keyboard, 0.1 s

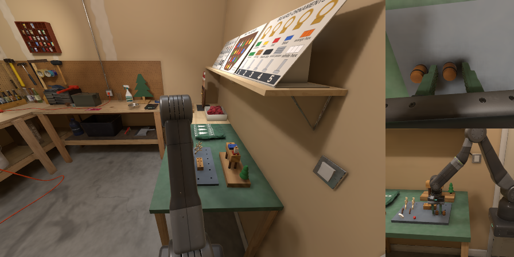R -35 656 626, 0 100 0, -2 0 100, 40. Base. Camera 693, 0 47 88, 100 0 0

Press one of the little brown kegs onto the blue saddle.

> x40
